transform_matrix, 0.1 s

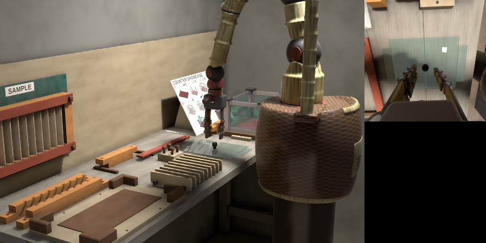R 446 -149 922, 0 0 -100, -100 10 0, 50. Base. Camera -380 1958 1556, 41 -88 -25, -91 -42 -1
matrix: -0.096 -0.995 -0.003 0.446 -0.995 0.096 0.000 -0.149 0.001 0.003 -1.000 0.922; gripper: 0.050
base: 0.000 0.000 0.000

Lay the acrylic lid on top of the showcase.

matrix: -0.096 -0.995 0.003 0.446 -0.995 0.096 -0.002 -0.149 0.002 -0.003 -1.000 0.913
